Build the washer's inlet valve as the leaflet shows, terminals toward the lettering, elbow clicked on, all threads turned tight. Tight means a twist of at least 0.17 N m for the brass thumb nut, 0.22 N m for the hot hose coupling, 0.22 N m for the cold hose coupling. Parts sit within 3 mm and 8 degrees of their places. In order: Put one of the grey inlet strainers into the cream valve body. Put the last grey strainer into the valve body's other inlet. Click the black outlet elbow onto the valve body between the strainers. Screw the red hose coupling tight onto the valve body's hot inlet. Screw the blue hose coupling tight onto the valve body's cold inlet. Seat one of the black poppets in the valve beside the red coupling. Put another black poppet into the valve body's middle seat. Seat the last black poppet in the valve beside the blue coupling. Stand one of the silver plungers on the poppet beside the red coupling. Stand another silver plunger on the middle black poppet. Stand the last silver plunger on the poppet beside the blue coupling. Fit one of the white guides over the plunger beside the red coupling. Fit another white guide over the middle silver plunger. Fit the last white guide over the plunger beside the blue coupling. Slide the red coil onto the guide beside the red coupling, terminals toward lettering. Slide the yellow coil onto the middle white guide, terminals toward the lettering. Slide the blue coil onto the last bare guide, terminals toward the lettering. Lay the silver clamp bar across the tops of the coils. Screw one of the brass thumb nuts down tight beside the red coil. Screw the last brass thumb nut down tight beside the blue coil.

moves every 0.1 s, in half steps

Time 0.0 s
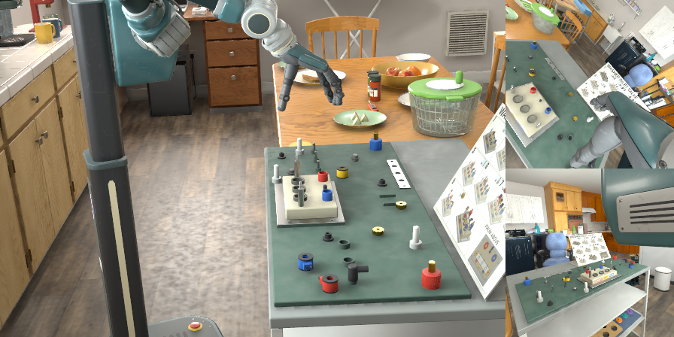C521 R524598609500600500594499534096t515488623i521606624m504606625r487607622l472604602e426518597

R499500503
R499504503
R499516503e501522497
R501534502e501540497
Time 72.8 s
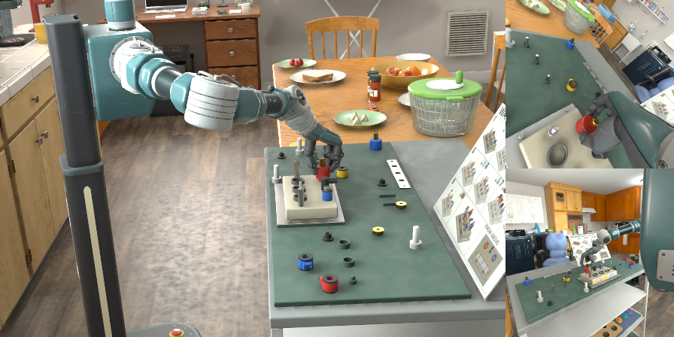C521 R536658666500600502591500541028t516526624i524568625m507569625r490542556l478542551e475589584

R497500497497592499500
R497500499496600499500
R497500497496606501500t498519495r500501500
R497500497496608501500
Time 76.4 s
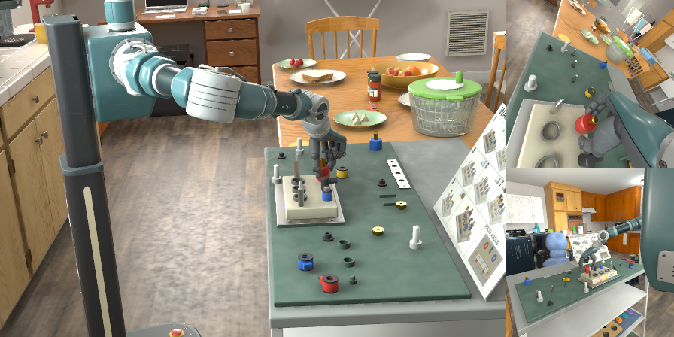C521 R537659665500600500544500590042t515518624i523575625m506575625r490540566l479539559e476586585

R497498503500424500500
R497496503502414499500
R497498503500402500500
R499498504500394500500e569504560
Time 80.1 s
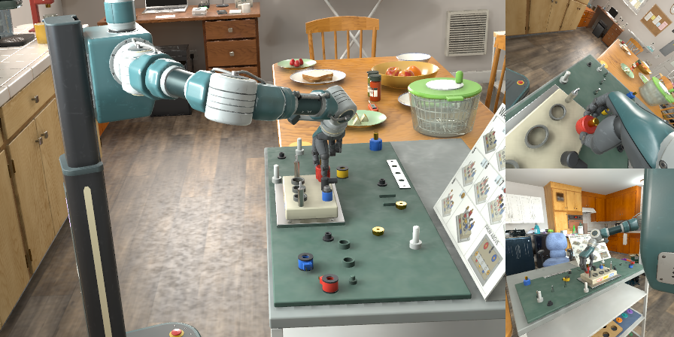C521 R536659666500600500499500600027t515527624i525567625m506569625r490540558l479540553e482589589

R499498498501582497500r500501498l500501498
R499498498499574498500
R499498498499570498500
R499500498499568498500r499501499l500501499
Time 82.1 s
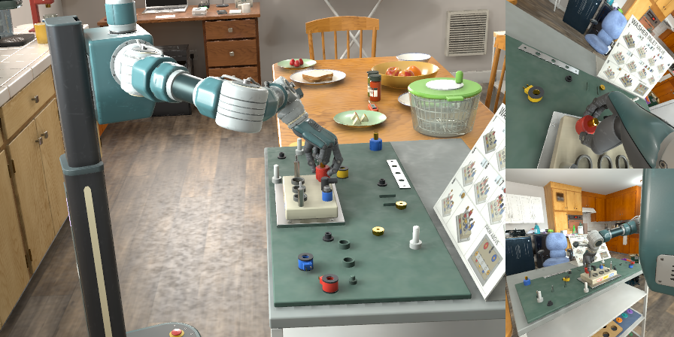C521 R536659666500600502594501465026t516526624i525567625m505568625r490542556l478542551e488595595

R496498495496542499500
R497498497496534501500
R496498495498516501500
hold
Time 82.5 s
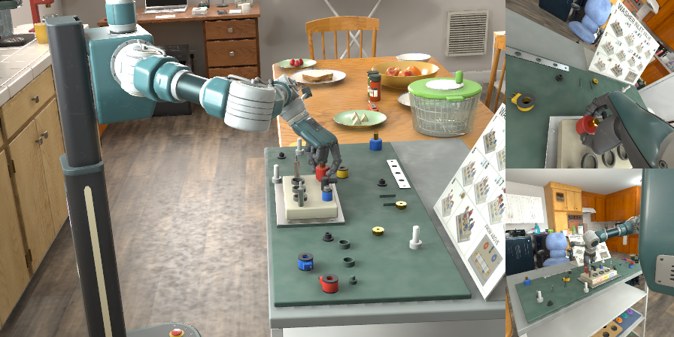C521 R536659667500600502585501447026t513526624i525567625m506568625r490542556l478542551e492596600

hold
R496498495496524501500
R496498495496542501500
R494498496496534501500e520502525
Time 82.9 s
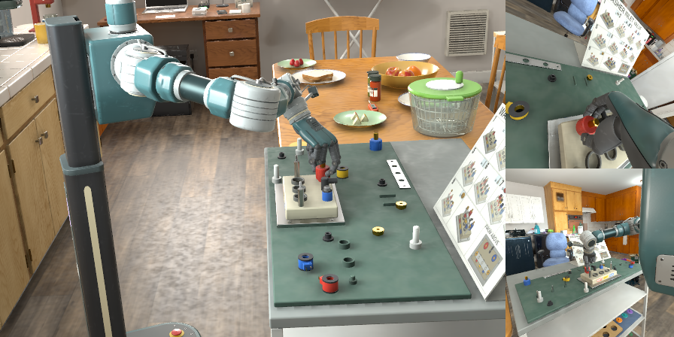C521 R537659667500600502575501433026t511526624i525566625m506568625r490542556l478542551e495597603

R494498494497516499500
Rt508532488r500501500
hold
Rt509532488
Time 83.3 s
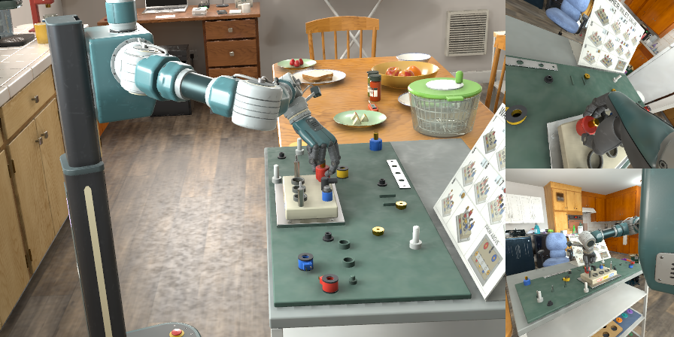C521 R536659667501600502572501431026t511526624i525566625m506568625r490543556l478542551e496597604

hold
R494498494496506501500t510532488
R494498496496524501500
R494498496496542501500
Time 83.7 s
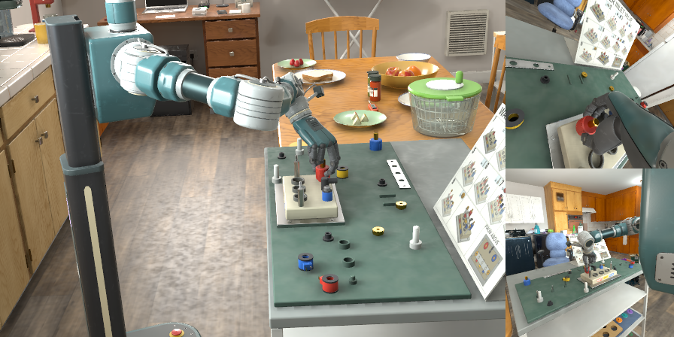C521 R536659667501600502565501424026t511526624i526566625m506568625r490543556l478542551e497597605

R494498496496534501500
R494498494498516501500t511533487
hold
Rt514533487i495485494m500481491
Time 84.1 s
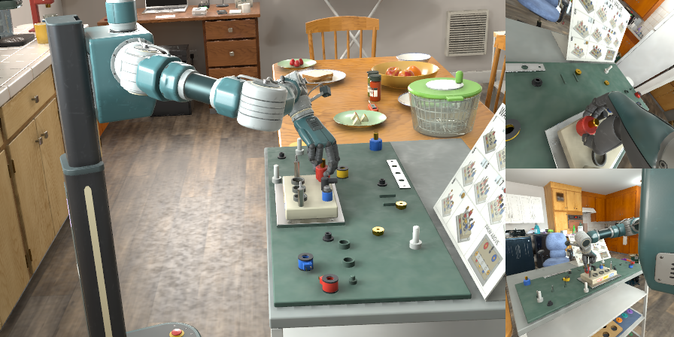C521 R537659667501600502557501418026t510526624i526565625m506568625r490543556l478542551e498598608

hold
hold
Rt508518496i498492498m499490497
Rt499500500i501499500m499500500
Rt499499500i501500500m499501500
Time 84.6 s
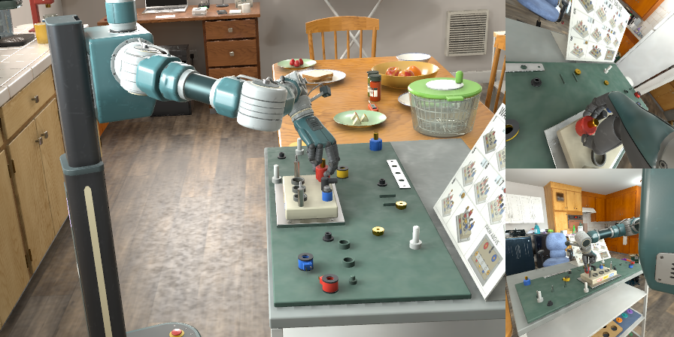C521 R536659666501600502557501418029t510524624i526567625m507569625r490543556l478542551e498598608

Rt500499500i500501500m499502500
Rt500500499i499501500m500503500
Rt500499499i499502500m500503500
Rt502493500i499508500m500508500r500500503l500499503
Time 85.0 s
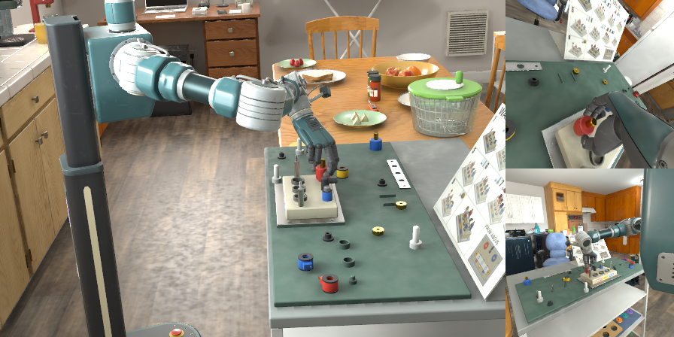C521 R536659665501600501556501417034t510522624i526569625m507572625r490543556l478542551e498598608

R499496503t504490500i499511500m500508500r500499504
R497486503t504493501i499508500m500505500r501497505l501498506
R496472501t503498500i499503500r500498505l501499503
R498456501r500500504e501476496
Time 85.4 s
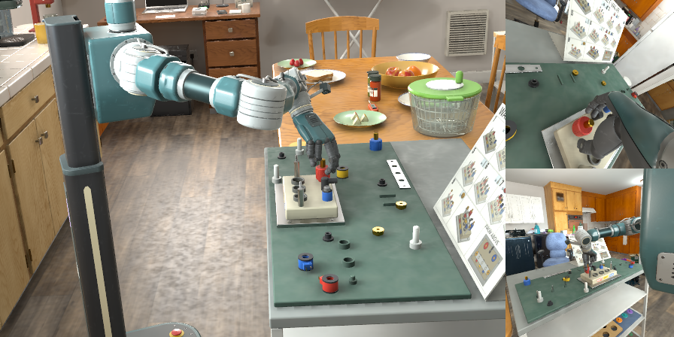C521 R536655666500600501556501417049t514514624i524578625m507579625r490540562l478540556e498598608

R499448503r500500504l500500502e501468497
R502460510500496500500r500500502e505470502
R511480524500488500500r500500502e509478512
R529494551498472501500r500500501l500500502e521488529
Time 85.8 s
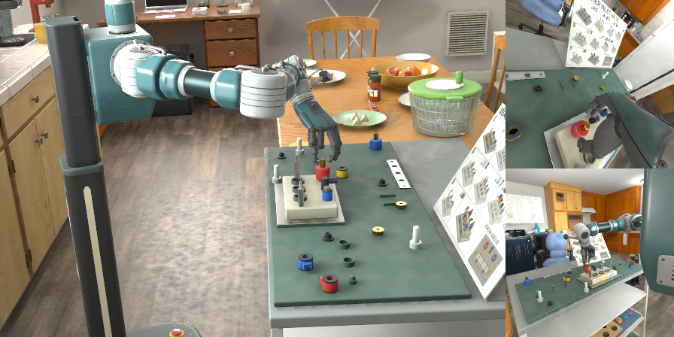C521 R538649669500600501561501421049t515515624i524578625m507579625r490540565l478540558e500592609

R546496581500456500500
R556500603500444500500l501500501
R562494612500440500500
R565496615499438498500
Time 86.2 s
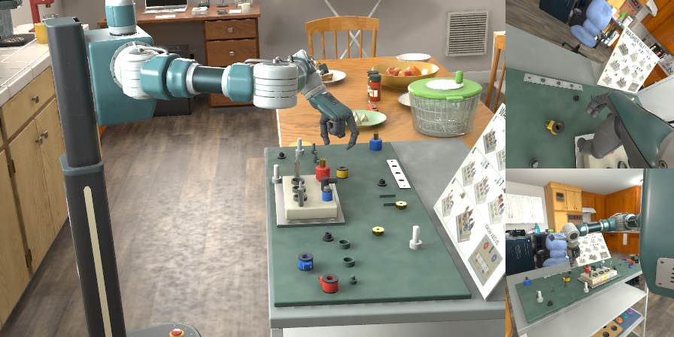C521 R550649690499600500587501451049t515515624i524578625m507579625r490540566l479540559e506591621

R566496617501436497500
R566498617501436497500
R566498617502436499500
R566498617502436499500
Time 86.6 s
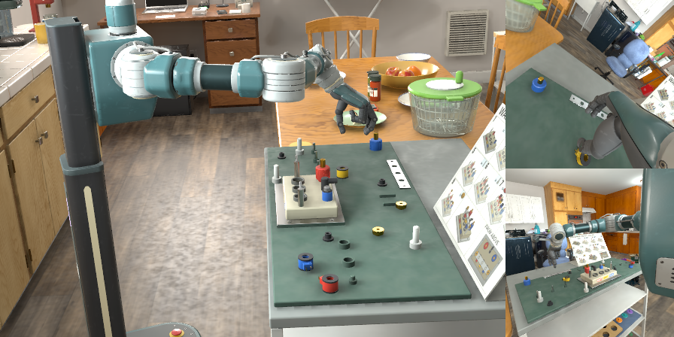C521 R564648714499600500600501495049t515515624i524578625m507579625r490540566l479540559e511592635

R566498617503436497500e514508574
R566500617503436497500e511504583
R564506613501438497500
R555520599501446497500
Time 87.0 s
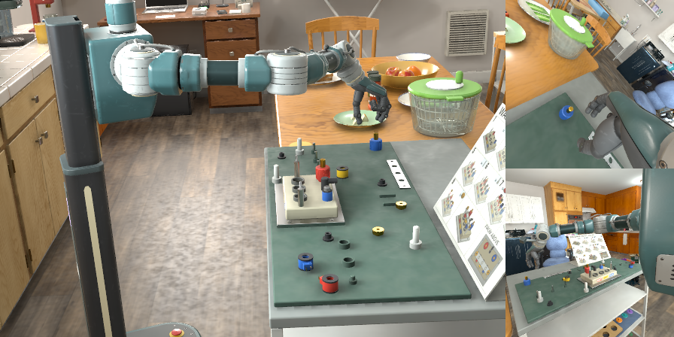C521 R578649738500600500592501539049t515515624i524578625m507579625r490540566l479540559e514593653

R544534580504456499500
R525536546504474499500
R509528520501488497500
R501514504
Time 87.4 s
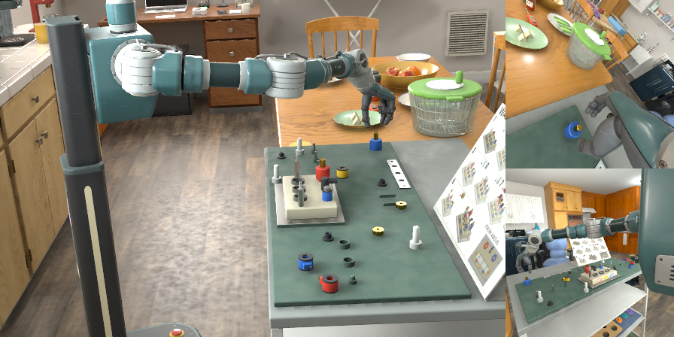C521 R584655747500600500584500554049t515515624i524578625m507579625r490540566l479540559e513598666

hold
hold
hold
hold
R494512502e497500510
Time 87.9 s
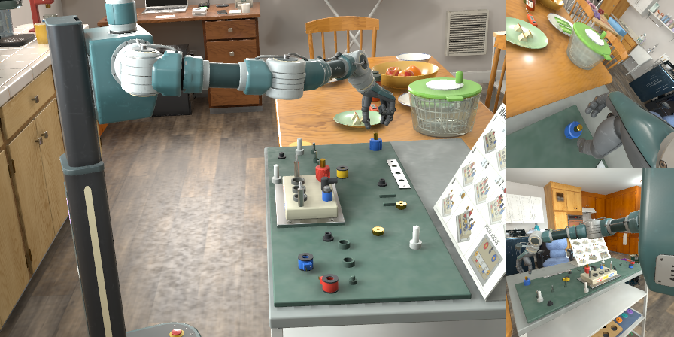C521 R584656747500600501584499553049t515515624i524578625m507579625r490540566l479540559e513599667

R493524505
R495534504
R496536501
R498532501
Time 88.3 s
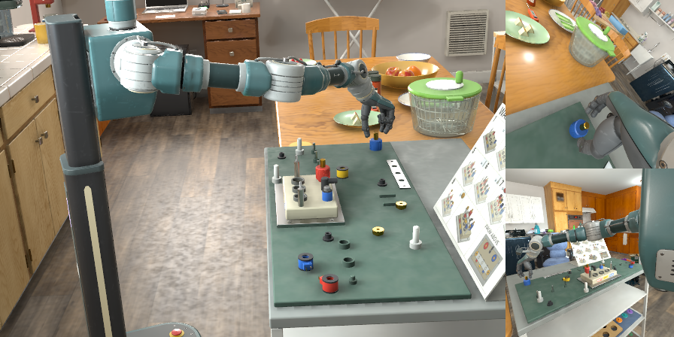C521 R584663747500600501585499553049t515515624i524578625m507579625r490540566l479540559e512601668

R496530501
R496528501
R496524499
R496516501
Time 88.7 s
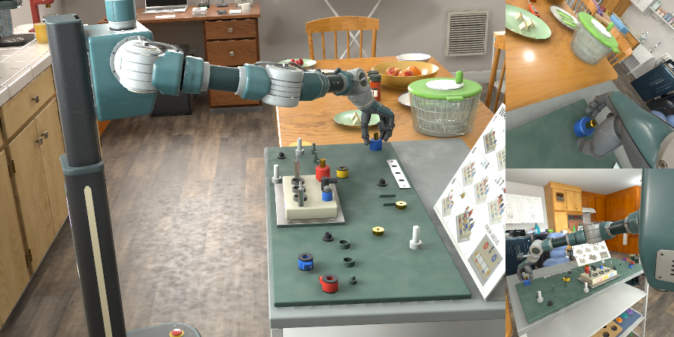C521 R583669747500600501585499553049t515515624i524578625m507579625r490540566l479540559e511604670

R496512501
hold
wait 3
R497498499
hold
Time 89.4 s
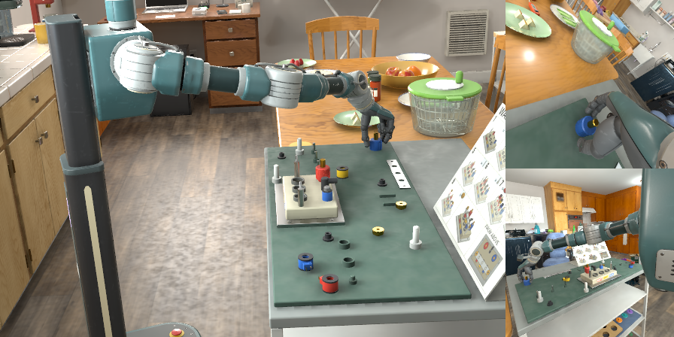C521 R584670747500600501585499553049t515515624i524578625m507579625r490540566l479540559e511605670

R496498499
hold
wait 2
Rt500505501i500495500m500495500
hold
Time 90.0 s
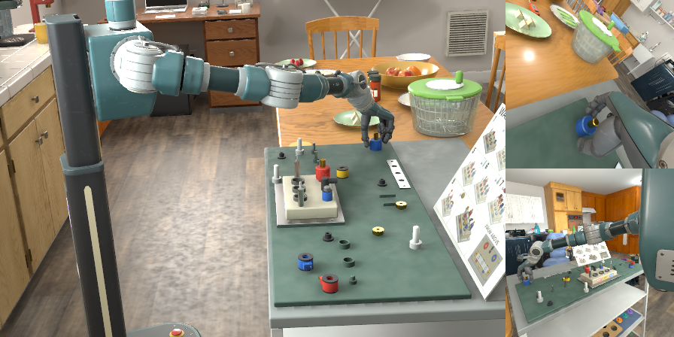C521 R583670747500600501585499553047t515516624i524577625m507578625r490540566l479540559e511605670

Ri500495500m500495500
Rt500505500i500495500m500495500
Rt500505500i500495500m500495500
Rt500505500i500495500m500495500
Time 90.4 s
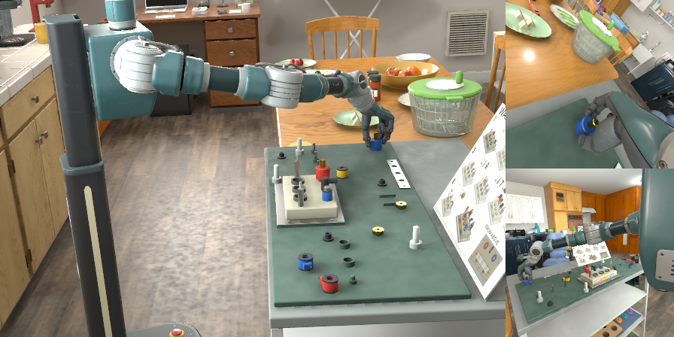C521 R583670747500600501585499553033t515522625i524570625m507571625r490540566l479540559e511605670

Rt500505500i500495500m500495500
Rt500500499i500494500m499500500
Rt500509498i499497499m499496498
Rt501518495i498494498m499493497r500500497l500500498
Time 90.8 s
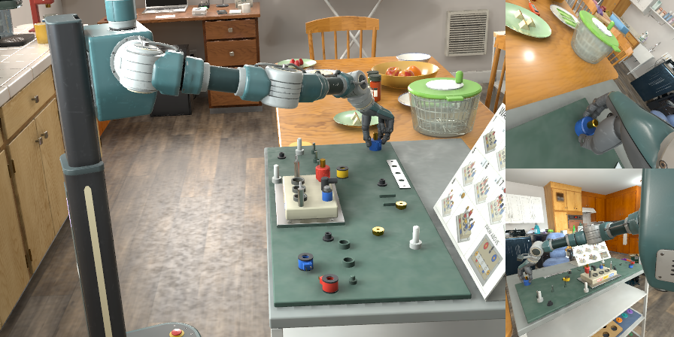C521 R583670747500600501585499553030t515522625i524566626m506569625r490540566l479540559e511605670

Rt502522495i498493498m500491497
Rt502516496i499493498m500493498r500500497l501500497
R498492501r500500497
R498480501t501516496i499492497m500492497r500500497l501500498
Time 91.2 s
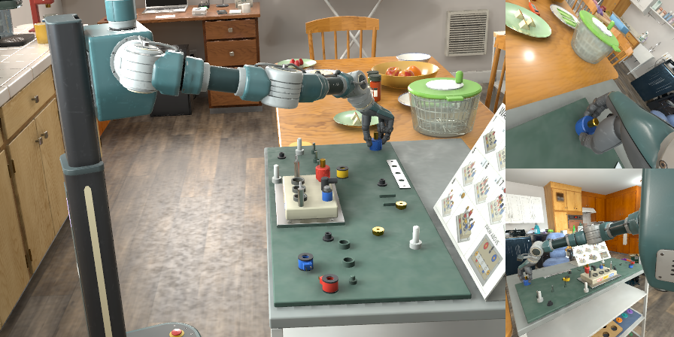C521 R583670747500600501585499553028t515525624i524568625m506569625r490540562l479540556e511605670

R496458499i499492498r500500497l500500498
R494436496500498500500r500500497l500500498
R489420483500486500500t501517495i499491498l500500498e512458464
R481414464500470500500r500501497l500501498e510462435
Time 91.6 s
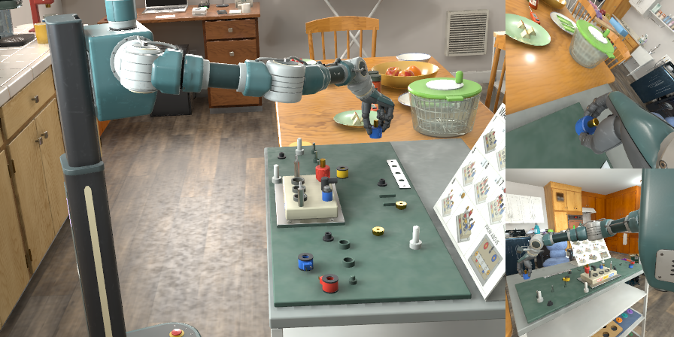C521 R583658746501600501582499557028t515525624i524567625m506569625r491540559l479540554e513599665

R472424440500454500500t502519495m500491497l500501498e506474411
R463444422501438502500t502521494i498490497m500490496
R459466411501428502500r499501499l500501499
R456486408501426502500i498489497
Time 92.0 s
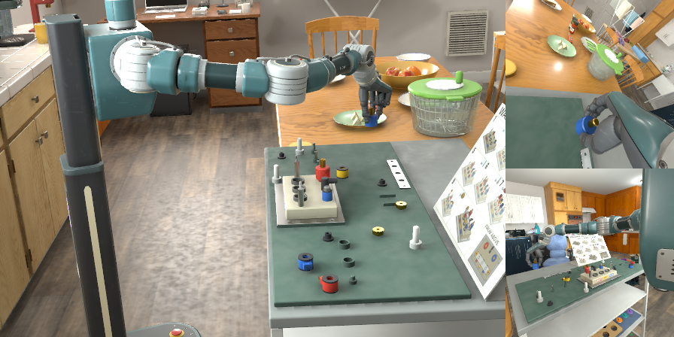C521 R576646730501600501554499584028t515525624i524567625m506568625r490541557l479541552e513596645

R456496408500426500500m500490497r499501499
R456500408500424500500
R458500407501424502500
R458502407499424503500
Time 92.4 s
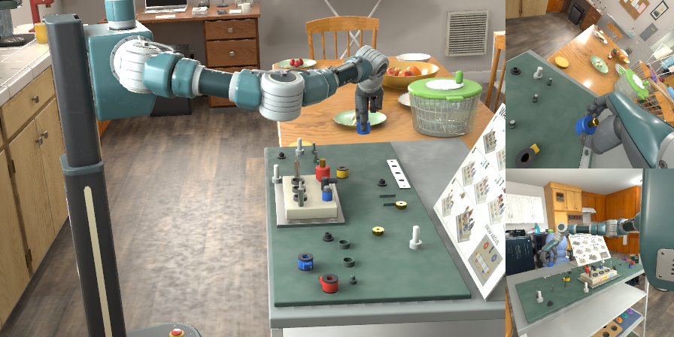C521 R568645711501600501503499600028t515525624i524567625m506569625r490542556l478542551e509600631

R456502408499424503500e492502477
R456500408499424503500e496492482
R458500407500426500500
R458500407500426500500
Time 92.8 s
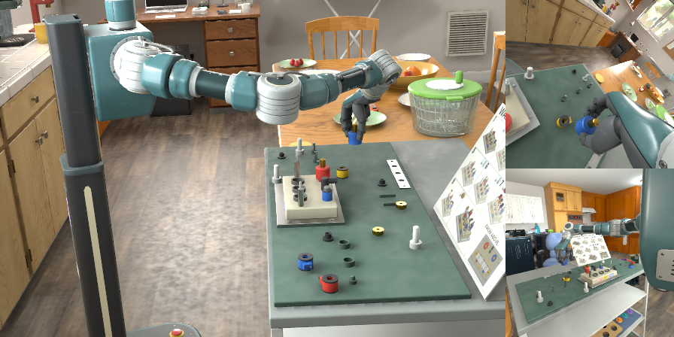C521 R560646691502600501452500588028t515525624i524567625m506569625r490542556l478542551e507600625

R456500408499424503500
R458500407499424503500
R458500407498424501500
R458500407498426501500e490480472
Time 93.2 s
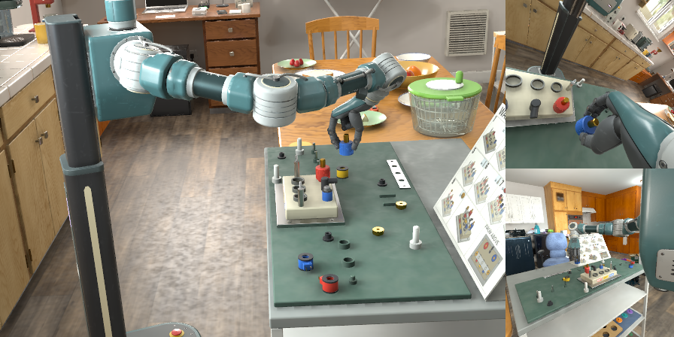C521 R552646672502600502414500550028t515525624i524567625m506569625r490542556l478542551e505599621

R456500408496426501500e488466466
R458500407498424501500e484456461
R456500408498424501500e483452459
R456500408499426503500e475454454
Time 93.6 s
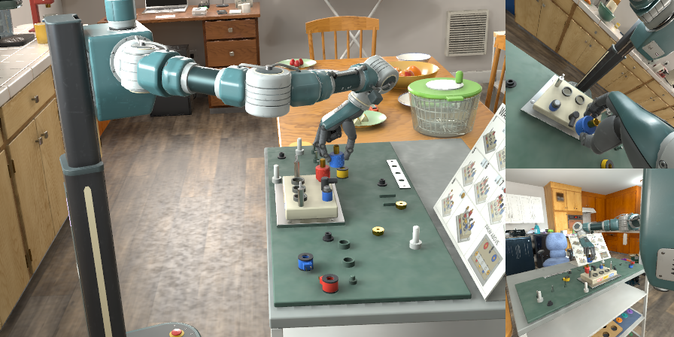C521 R543646653502600502400502499028t515525624i524567625m506569625r490542556l478542551e501591611

R460502414499432503500e470468453
R467506427498442501500e472482463
R475514449498458501500e477490472
R484520474498478501500
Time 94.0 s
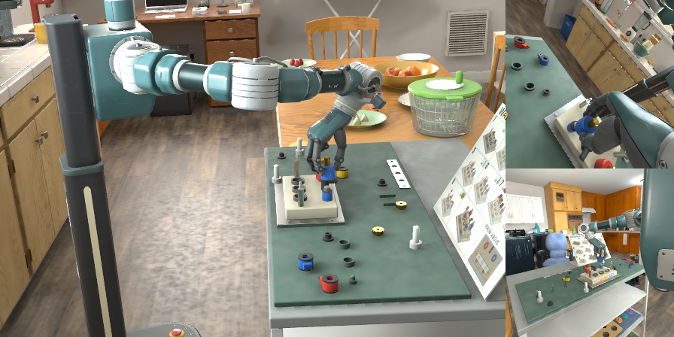C521 R537648637501600502409502459028t515525624i524567625m506569625r490542556l478542551e495586603

R493518492498492501500
hold
R498500501
hold
hold
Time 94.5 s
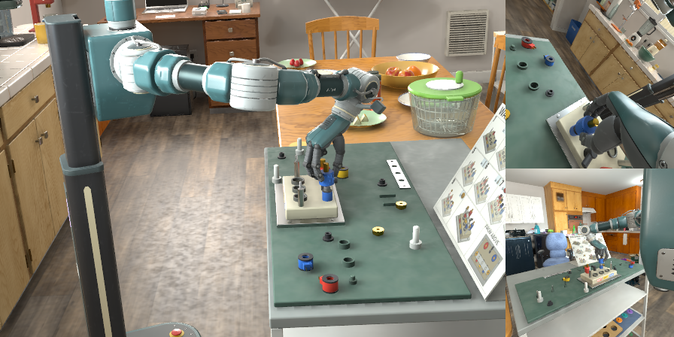C521 R536650636501600501410501456028t515525624i524567625m506569625r490542556l478542551e495586602

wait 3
R498502501
R499504503
R499508503
R499508503
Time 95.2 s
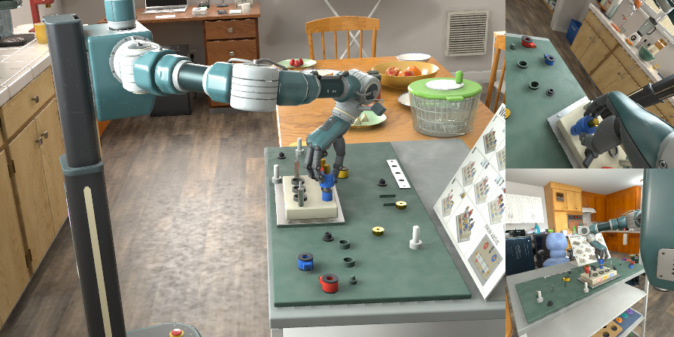C521 R536652636500600501410501456028t515525624i524567625m506569625r490542556l478542551e495587603

R498510501
R498510501
R498512501
R496514501
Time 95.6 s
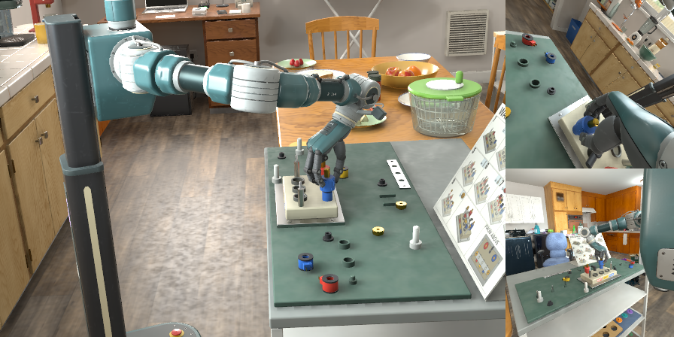C521 R537654636501600501410501456028t515525624i524567625m506569625r490542556l478542551e495587603

R496516501
R496516501
R499512503
R499508503
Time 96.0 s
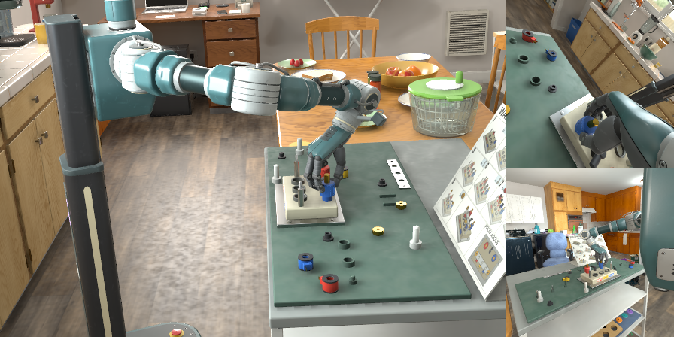C521 R537657636500600501410501456028t515525624i524567625m506569625r490542556l478542551e496589603

hold
hold
R496502501500542500500t503522494i498489497r500501500
R496502501500586500500
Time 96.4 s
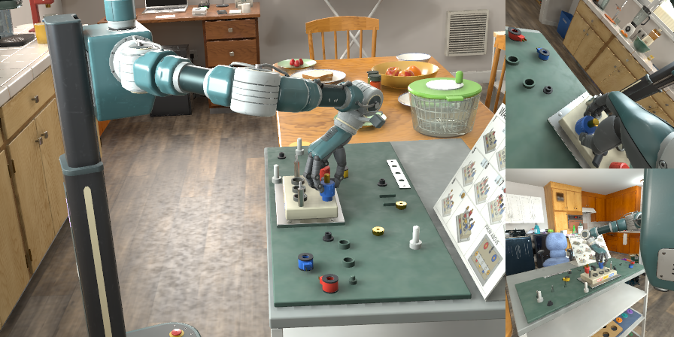C521 R536657636500600501404501474028t515525624i524567625m506568625r490542556l478542551e496589603

R496502499500608500500e481504477
R496502499499610498500
R496500501499610498500
R496500499502610499500
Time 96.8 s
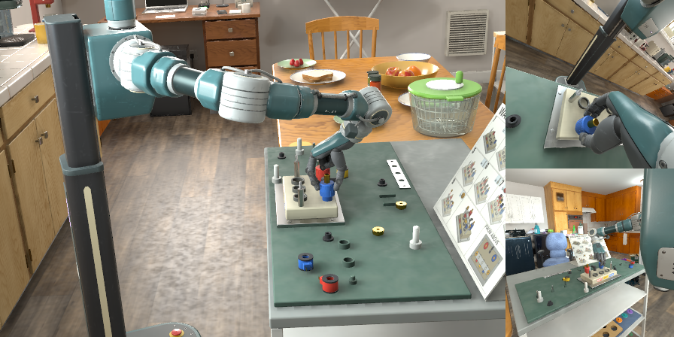C521 R536657636501600500413501549028t515525624i524567625m506568625r490543556l478542551e490590597

R496502501502610499500
R496500501502610499500
R496500501502610499500
R496500501500610500500
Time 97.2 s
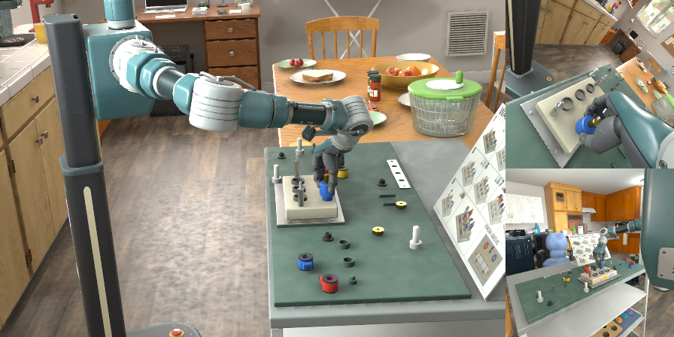C521 R536657636501600501473500596028t515525624i524567625m506568625r490543556l478542551e476590585

R496500501500610500500
R496502501501608497500
R496500501501598497500
R496500501500586500500e445496477
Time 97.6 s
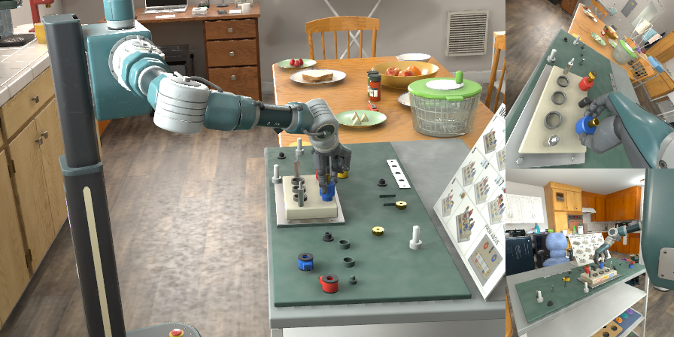C521 R536657636501600500543499590027t515525624i524567625m506569625r490543556l478542551e460587577

R498502501500580500500
R496502501500574500500
R496502501500570500500
R496502501500570500500
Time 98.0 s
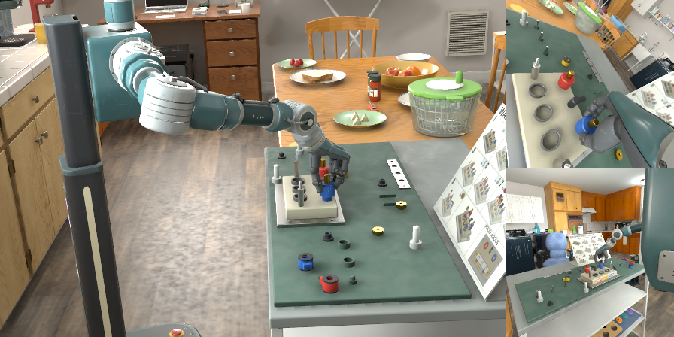C521 R536657636500600501582500557027t515525624i524567625m506569625r490543556l478542551e454586575

R496502501500570500500
R496502501500572500500
R496502501500576500500
R496502501500584500500
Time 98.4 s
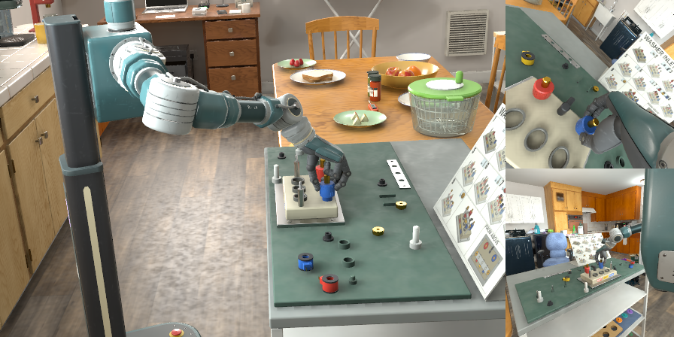C521 R536658636500600501600500508027t515526624i524567625m506569625r490543556l478542551e455586575

R497502503498594501500
R499502503498602501500
R498502501498608501500
R498500501498610501500
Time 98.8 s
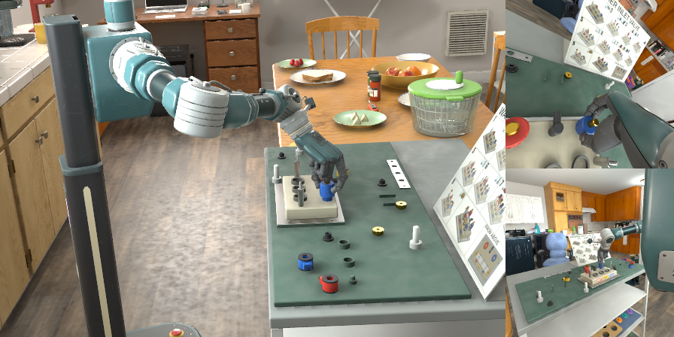C521 R536658636500600502580501439028t515525624i524567625m506569625r490543556l478542551e469591581

R498500501498610501500e594498560
R498500501498610501500
R498500501498610501500e572496559
R498500501498610501500
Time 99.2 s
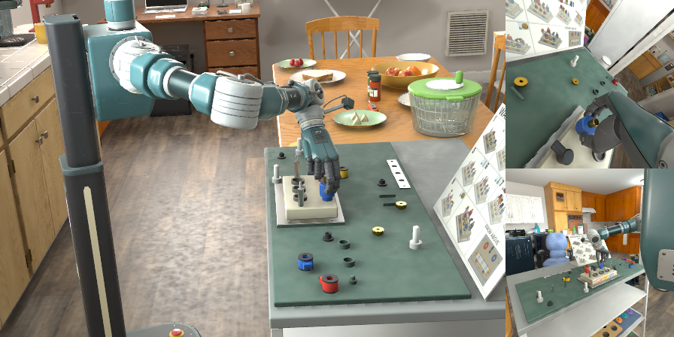C521 R536658636501600501514501401028t515525624i524567625m506569625r490543556l478542551e486592593

R498500501500608500500
R496500501500576500500
Rt505522493i498488496
hold
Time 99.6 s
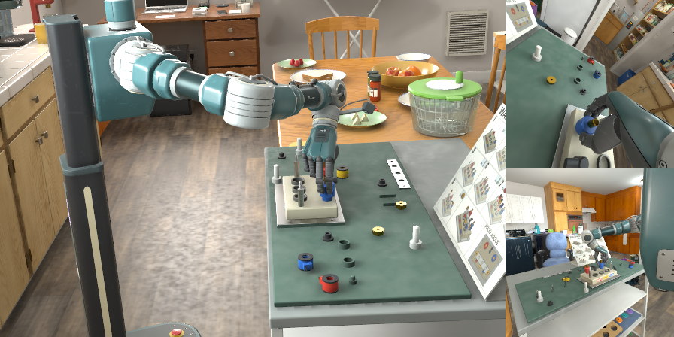C521 R536658636501600501471501404027t515525624i524567625m506568625r490543556l478542551e492594599

hold
Rt503519495i498490497m500491497
Rt501508498i499496499m500496499
Rt499500500i500500501m500501500
R498500501500494500500t500499500i500501500
R498500501500458500500t500498500i500501500m500502500
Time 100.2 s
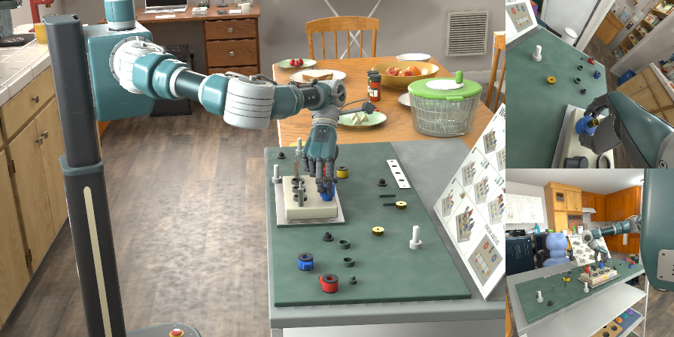C521 R536658636501600501473501404031t516524624i524569626m506570625r490543556l478542551e492594599

R498500501500420500500t500498500i500502499m500502500e472486470
R496498501500398500500t499495500i500504500m500504500
R494496502500394500500t499495500i500506500m500504500r500499504l500498504
R496496501500392500500i500504500l500499503
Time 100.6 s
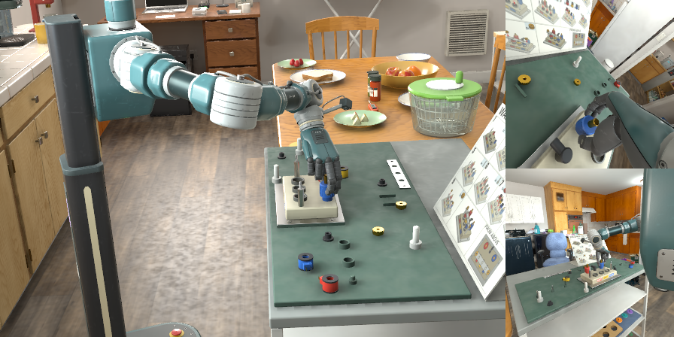C521 R536658636500600501537501407039t515519624i524573625m506574625r490542557l478541552e484591591

R497498503499392498500t500499500r500497504l501498506
R496498501501394497500r500499505l501499504
R496498501502394499500r500499505l501499504
R496498501502394499500r500501503
